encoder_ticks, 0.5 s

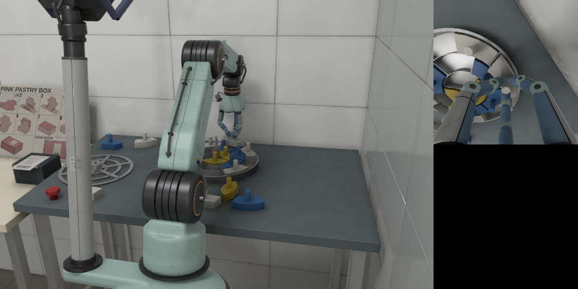R joints 1 29 69 0 70 71, 573 -9 79, 0 0 -100, 31 -95 0, 9, tips 0 -12 146, 11 6 146, -11 6 147. Torso joints 153. Base. Camera -802 -294 600, 90 23 -37, 23 -97 -2
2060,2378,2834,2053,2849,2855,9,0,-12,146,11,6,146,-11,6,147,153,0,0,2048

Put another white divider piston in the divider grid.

2057,2398,2840,2047,2836,2853,0,0,0,139,-4,-2,137,5,-3,136,153,0,0,2048
